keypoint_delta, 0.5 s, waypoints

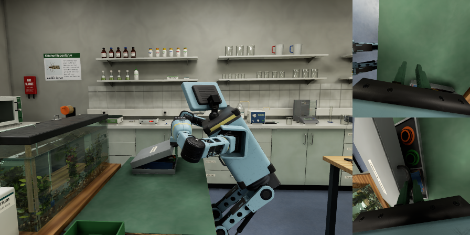R -2 407 1690, -40 92 2, 91 40 -5, 10. L 16 395 1320, -1 100 0, -100 -1 5, 25. Base. Camera 579, 0 12 99, 100 1 0

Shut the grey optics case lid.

R514557500516509500508503500 L501500502 B500500500
